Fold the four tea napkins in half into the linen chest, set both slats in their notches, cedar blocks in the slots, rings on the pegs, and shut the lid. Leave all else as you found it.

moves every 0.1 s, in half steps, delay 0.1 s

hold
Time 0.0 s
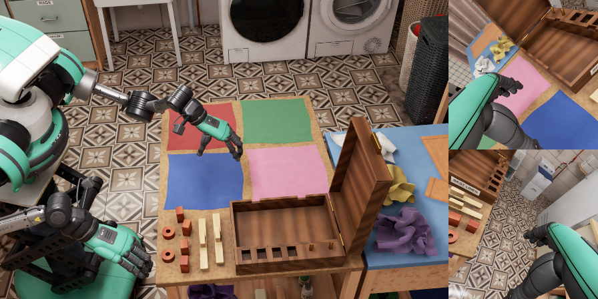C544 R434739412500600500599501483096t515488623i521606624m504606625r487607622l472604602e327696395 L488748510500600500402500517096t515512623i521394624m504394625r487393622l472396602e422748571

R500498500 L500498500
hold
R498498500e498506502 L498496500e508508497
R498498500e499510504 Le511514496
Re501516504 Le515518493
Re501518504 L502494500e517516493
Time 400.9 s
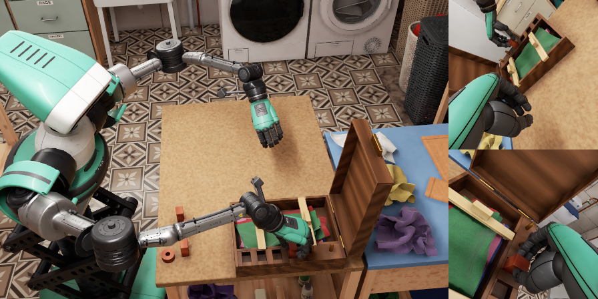C544 R538767440501600500600499507017t514531624i521563625m504563625r487557622l472559609e435711405 L525753527525597497489506599003t515462625i521444625m504444625r488443621l473441609e447720602

R498508500
R500506498
R500504498
hold
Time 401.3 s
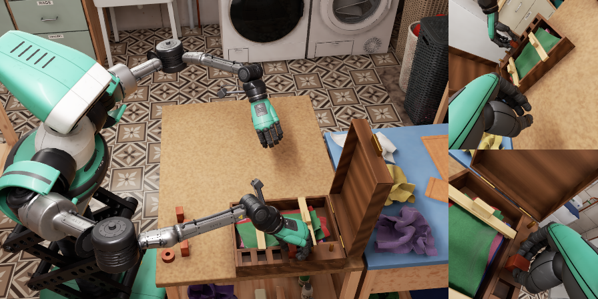C544 R538768439501600500600499507017t514531624i521563625m504563625r487557622l472559609e435711405 L525753527525597497489506599003t515462625i521444625m504444625r488443621l473441609e447720602

hold
hold
R500500500
R500502500
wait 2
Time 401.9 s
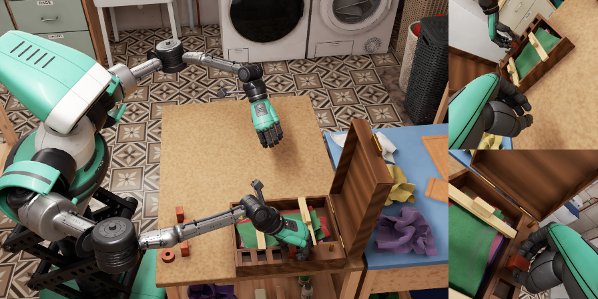C544 R538769439501600500600499507017t514531624i521563625m504563625r487557622l472559609e435711405 L525753527525597497489506599003t515462625i521444625m504444625r488443621l473441609e447720602

hold
R500502500
R500504500
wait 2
Rt501507499i500495499m500497499
R498500500t501500500i500499500m500499500
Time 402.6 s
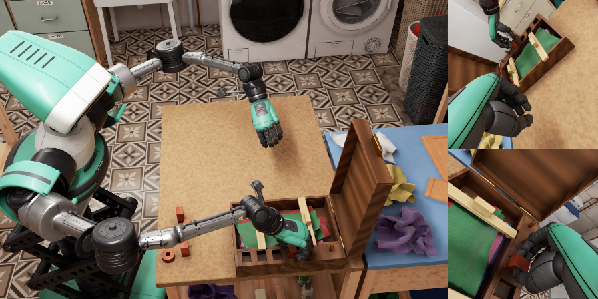C544 R538769439501600500600499507017t514531624i521563625m504563625r487557622l472559609e435712405 L525753527525597497489506599003t515462625i521444625m504444625r488443621l473441609e447720602

Rt500499500i500501500m500501500r500501500l500501500
Rt500499500i500502500m500502500r500502500l500502500
R500500500t500499500i500502500m500503500r500503500l500503500
Rt500498500i500503500m500503500r500504500l500504500
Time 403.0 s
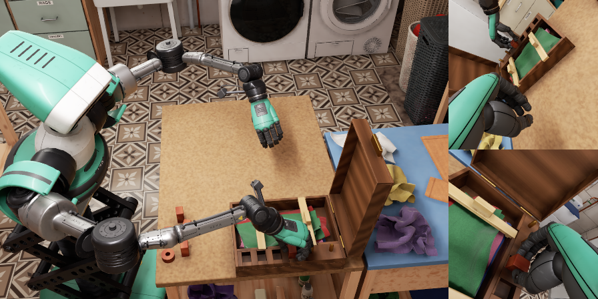C544 R538769439501600500600499507021t515529624i521564626m503564626r487558622l472559609e435712405 L525753527525597497489506599003t515462625i521444625m504444625r488443621l473441609e447720602

hold
Rm500502500r500505500l500505500
Rr500507500l500508500
Rl500506500
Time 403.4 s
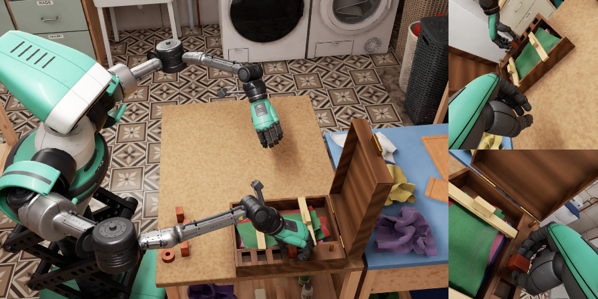C544 R538769439501600500600499507026t514527624i521567626m503568626r487564622l472565609e435712405 L525753527525597497489506599003t515462625i521444625m504444625r488443621l473441609e447720602

Rt500499501
R498498500
R498496500t501499500
hold
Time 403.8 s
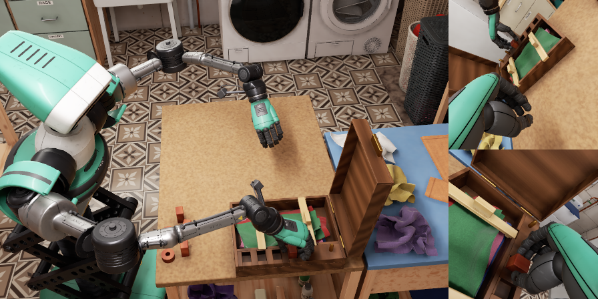C544 R538769440501600500600499507027t515526625i521567626m503568626r487568622l472570609e435711405 L525753527525597497489506599003t515462625i521444625m504444625r488443621l473441609e447720602

hold
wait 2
R500492500
R498486500
R498482500
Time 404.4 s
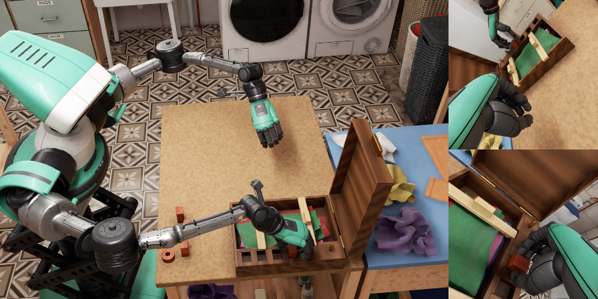C544 R538768440501600500600499507027t515526624i521567626m503568626r487568622l472570609e435711405 L525753527525597497489506599003t515462625i521444625m504444625r488443621l473441609e447720602

R498484498
R498488498
hold
hold
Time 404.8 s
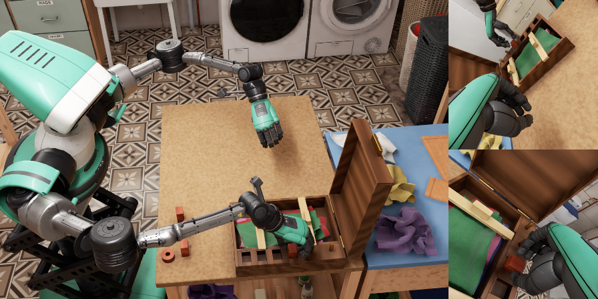C544 R537765439501600500600499507027t515526624i521567626m503568626r487568622l472570609e434710405 L525753527525597497489506599003t515462625i521444625m504444625r488443621l473441609e447720602

R500500502
R498498502t500498500i500503500m501502500r500503500l500503500
R492486501t500495500i500506500m501505500r500506500l500506500
R482476501r500505500
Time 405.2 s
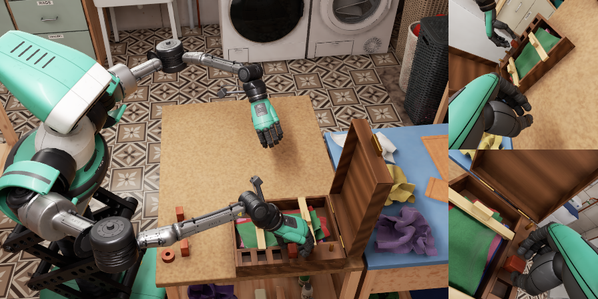C544 R537765440501600500600499507030t515524624i521569626m504569626r487570622l472572609e434710405 L525753527525597497489506599003t515462625i521444625m504444625r488443621l473441609e447720602

R462476505e477478474
R447484508e467474465
R437486510500498502500
R431490511500498502500
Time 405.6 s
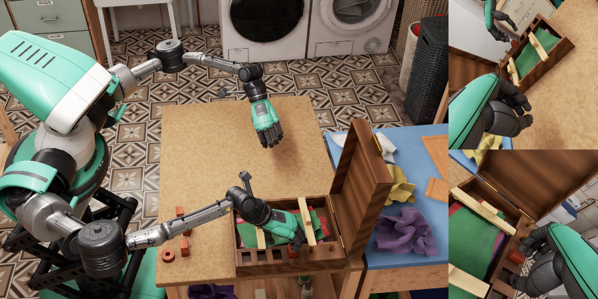C544 R529761441501600499600499507037t515521624i521573626m504573626r487574622l472576609e430706400 L525753527525597496489506599003t515462625i521444625m504444625r488443621l473441609e447720602

R425496512
R421504510
R417506511500498502500e454492462
R413508514e452494462
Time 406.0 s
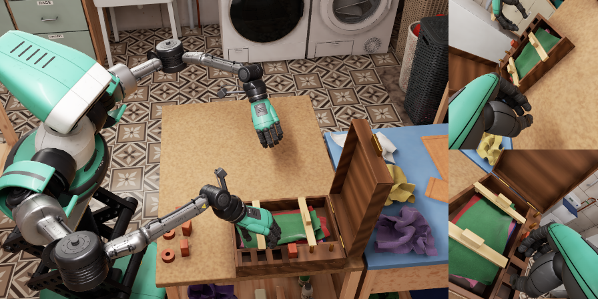C544 R513760443501600500600499508037t515521624i521573626m504573626r487574622l472576609e421704391 L525753527525597496489506599003t515462625i521444625m504444625r488443621l473441609e447720602

R413506514500498502500e453500466
R413508512e453504468
R413508512500498502500e457504473
R413508512e455504474
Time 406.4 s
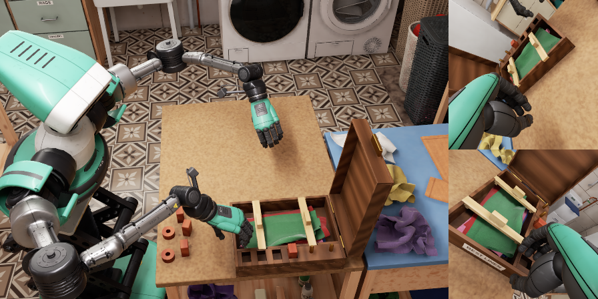C544 R494762446501600500600499509037t515521624i521573626m504573626r487574622l472576609e411704384 L525753527525597496489506599003t515462625i521444625m504444625r488443621l473441609e447720602

R415506513
R419508513500498502500
R425512512
R429516511
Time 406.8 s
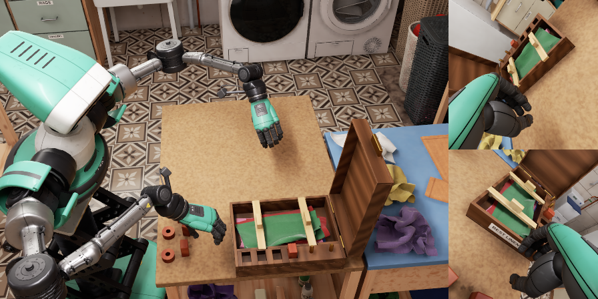C544 R477763449501600500599499510037t515521624i521573626m504573626r487574622l472576609e401706378 L525753527525597496489506599003t515462625i521444625m504444625r488443621l473441609e447720602

R437522510498498502500
R445524508
R460528505e482508493
R476528502
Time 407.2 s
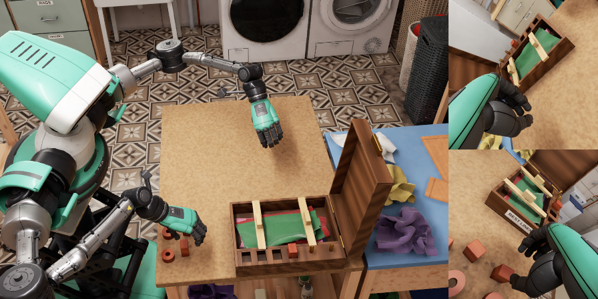C544 R464768451501600499599499511037t515521624i521573626m504573626r487574622l472576609e395709375 L525753527525597496489506599003t515462625i521444625m504444625r488443621l473441609e447720602

R488518502
hold
hold
hold
R500504500
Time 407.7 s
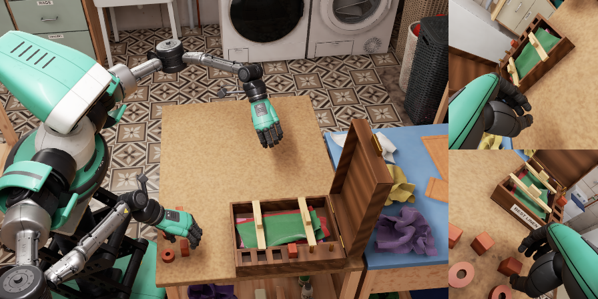C544 R462771451500600499599500511037t515521624i521573626m504573626r487574622l472576609e394710375 L525753527525597497489506599003t515462625i521444625m504444625r488443621l473441609e447720602

R500510500
R500514500
R500516500
R500518500
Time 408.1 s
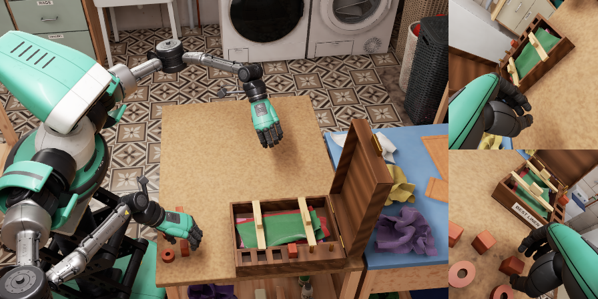C544 R462774451500600499599500511037t515521624i521573626m504573626r487574622l472576609e395711375 L525753527525597497489506599003t515462625i521444625m504444625r488443621l473441609e447720602

R498518500
R498514500
R500510500
R500506500
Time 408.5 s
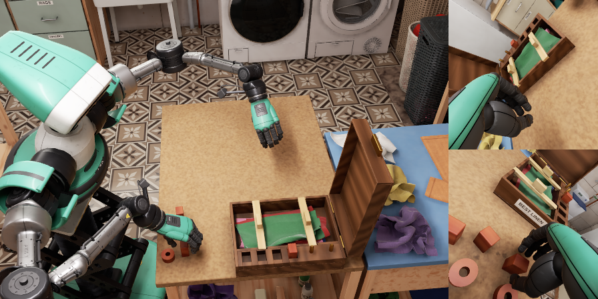C544 R462777451500600499599500511037t515521624i521573626m504573626r487574622l472576609e395712375 L525753527525597497489506599003t515462625i521444625m504444625r488443621l473441609e447720602

hold
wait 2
Rt500505500i500494499m500494499r500494500l500495500
hold
Rt500505500i500495500m500494500r500494500l500495500
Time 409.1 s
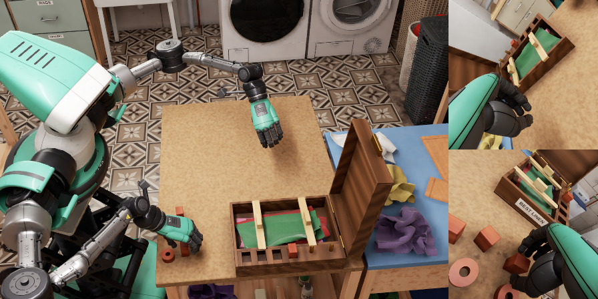C544 R462777451500600499599500511032t515523624i521570625m504570625r487571622l472573609e395712375 L525753527525597497489506599003t515462625i521444625m504444625r488443621l473441609e447720602

Rt500504500i500496500m500496500r500494500l500495500
Rt500504500i500496500m500495500r500494500l500495500
Rt500504500i500496500m500495500r500494500l501495500
Rt500504500i500496500m500495500r500494500l501495500
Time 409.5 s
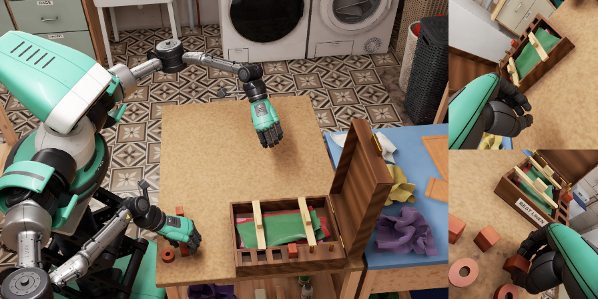C544 R462777451500600499599500511021t515528624i521565625m504564625r487563622l472567609e395712375 L525753527525597497489506599003t515462625i521444625m504444625r488443621l473441609e447720602

Rt500499500i500496500m499500500r500494500l500495500
Rt500504499i500499500m500499499r500498500l500496500
Rt501511497i500497499m500497499
Rt501518495i500494498m500495498
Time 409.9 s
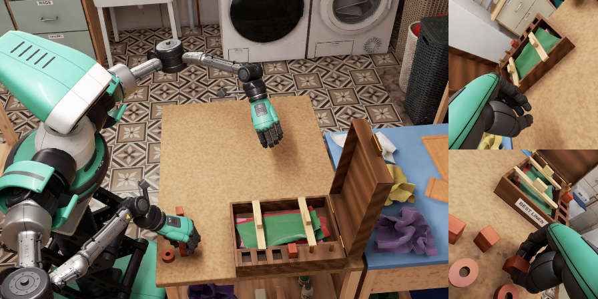C544 R462777451500600499599500511020t515528625i521563626m504563625r487557622l472561609e395712375 L525753527525597497489506599003t515462625i521444625m504444625r488443621l473441609e447720602

Ri500492497
Ri499490497m500493498r500499500l500498500
Rt501515495
hold
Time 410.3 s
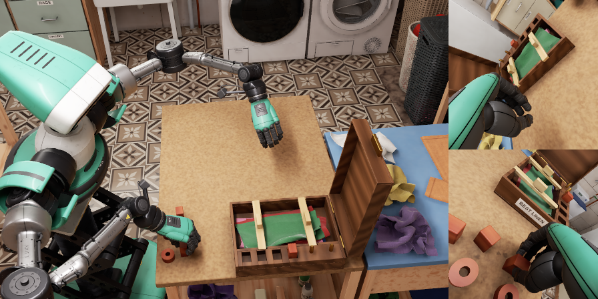C544 R462777451500600499599500511017t516531624i521563625m504563626r487558622l473559609e395712375 L525753527525597497489506599003t515462625i521444625m504444625r488443621l473441609e447720602

Rt501516495
hold
hold
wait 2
R500482500
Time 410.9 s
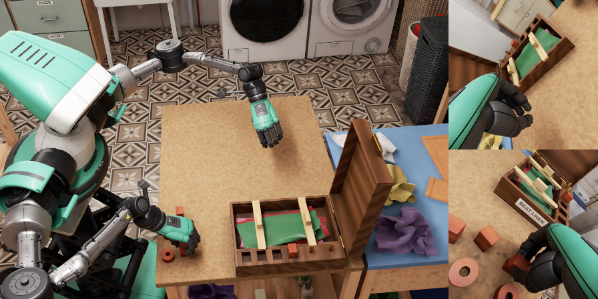C544 R462777451500600499599500511017t516531624i520563625m503563626r487557622l473559609e395712375 L525753527525597497489506599003t515462625i521444625m504444625r488443621l473441609e447720602

R502464500
R508450499
R514446497e496476503 Le500498500
R524442496
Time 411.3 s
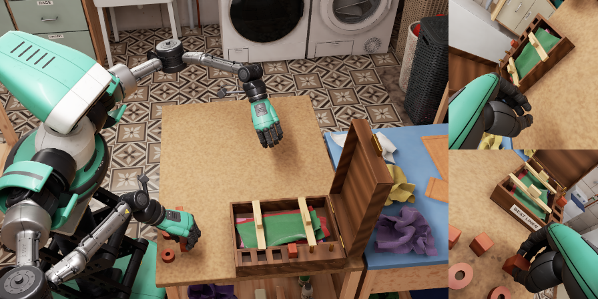C544 R464768451500600500599500511017t516531624i520563625m503562626r487557622l473559609e394709375 L525753527525597497489506599003t515462625i521444625m504444625r488443621l473441609e447719602

R535444494
R553458488
R566474484500502500500
R576482482t500515496i500490497m501493497e531486513
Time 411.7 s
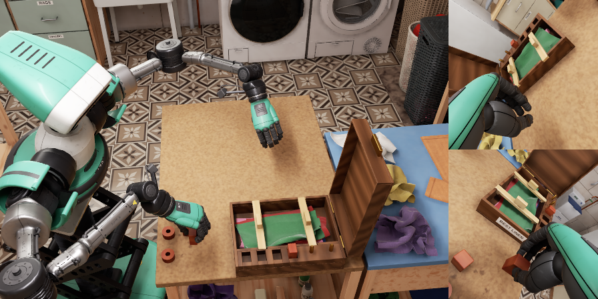C544 R472760449500600499599500511017t516531624i520563625m503562626r487557622l473559609e396706376 L525753527525597497489506599003t515462625i521444625m504444625r488443621l473441609e447719602

R580484479e536484520
R582484479500502498500e536486520
R580488481e538490521
R582492483502502498500
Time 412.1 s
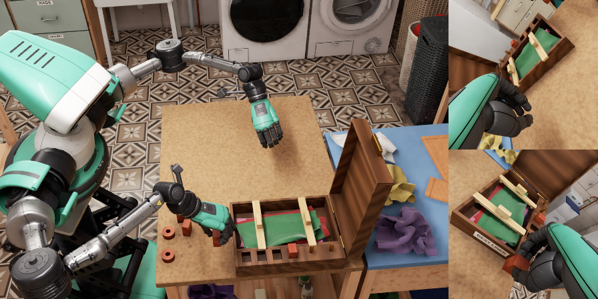C544 R489757444500600499600500510017t515531624i521563625m504562626r487557622l473559609e404703380 L525753527525597497489506599003t515462625i521444625m504444625r488443621l473441609e447719602

R582498483
R579504486500502498500
R577504486500504498500
R575504486e545500533
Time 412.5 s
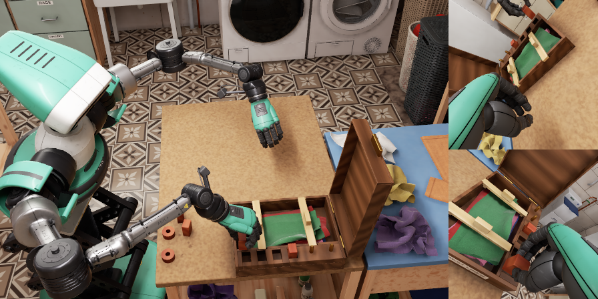C544 R508757441500600500600500508017t515531624i521563625m504562626r487557622l473559609e416703387 L525753527525597497489506599003t515462625i521444625m504444625r488443621l473441609e447719602

R571504487e541500533
R563508490500502498500
R554514494
R546520498
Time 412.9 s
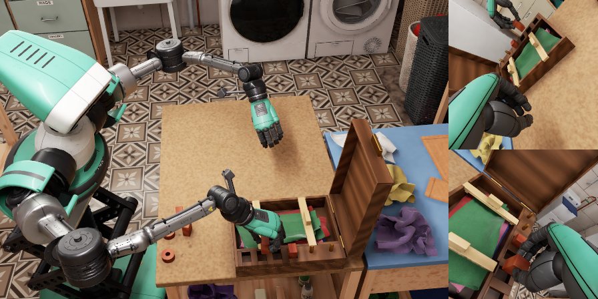C544 R522759439500600500600500507017t515531624i521563625m504562626r487557622l473559609e424704394 L525753527525597497489506599003t515462625i521444625m504444625r488443621l473441609e447719602

R536520499
R520512500
R506504501
hold
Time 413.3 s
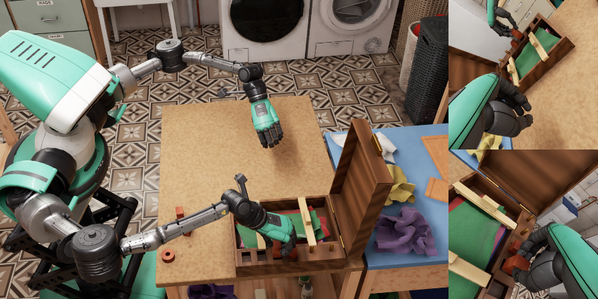C544 R527762439500600500600500507017t515531624i521563625m504562626r487557622l473559609e427706397 L525753527525597497489506599003t515462625i521444625m504444625r488443621l473441609e447719602

hold
R500500500500498500500
R500500502500496500500
R500502502500494500500
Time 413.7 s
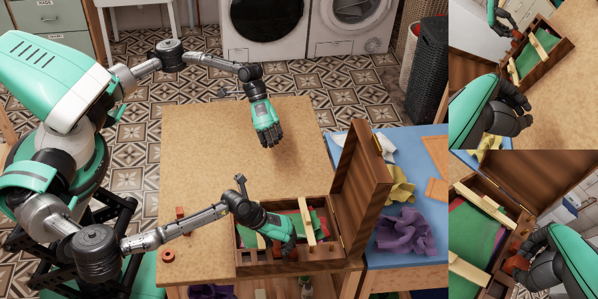C544 R527762439501600500600499508017t515531624i521563625m504562626r487557622l473559609e427706397 L525753527525597497489506599003t515462625i521444625m504444625r488443621l473441609e447719602

R500504502500494500500
R500508500
R498514500
R498514500
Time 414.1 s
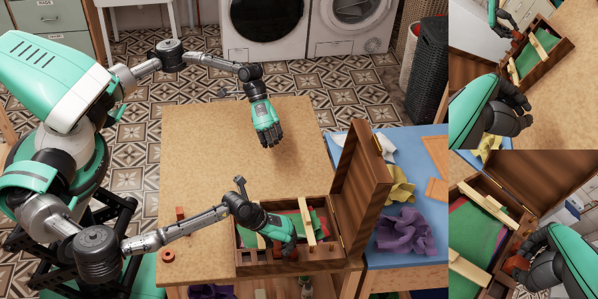C544 R527764439500600500599500511017t515531624i521563625m504562626r487557622l473559609e428708397 L525753527525597497489506599003t515462625i521444625m504444625r488443621l473441609e447719602

R500512500
hold
hold
hold
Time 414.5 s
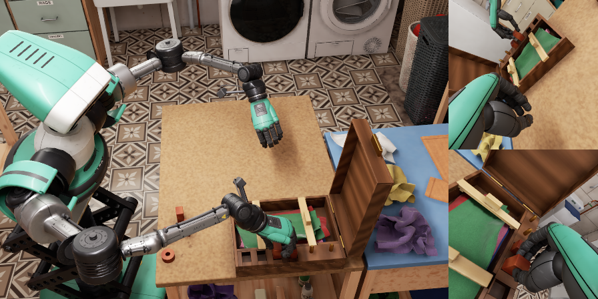C544 R527764439501600500599499511017t515531624i521563625m504562626r487557622l473559609e428708397 L524753527525597497489506599003t515462625i521444625m504444625r488443621l473441609e447719602

R498504502
R498498502
R498494500
R500492500
R500492500t502516495
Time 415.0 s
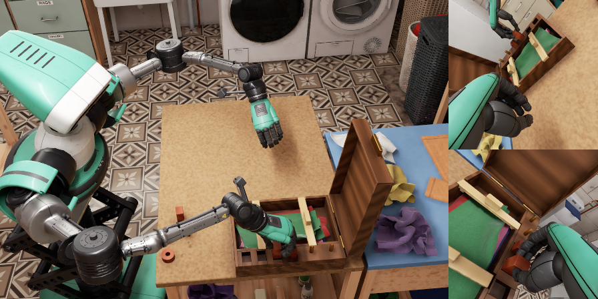C544 R527764439500600500599500511017t515531624i521563625m504562626r487557622l473559609e428708397 L525753527525597497489506599003t515462625i521444625m504444625r488443621l473441609e447719602

hold
hold
hold
R500498498500498500500
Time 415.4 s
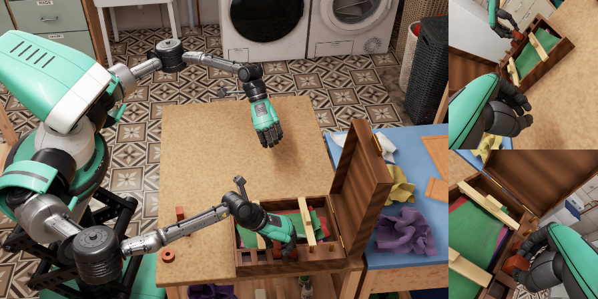C544 R527763439501600500599499511017t515531624i521563625m504562626r487557622l473559609e428708397 L525753527525597497489506599003t515462625i521444625m504444625r488443621l473441609e447719602

R500498498500496500500
R500502498
R500504498
R500506500e500494502
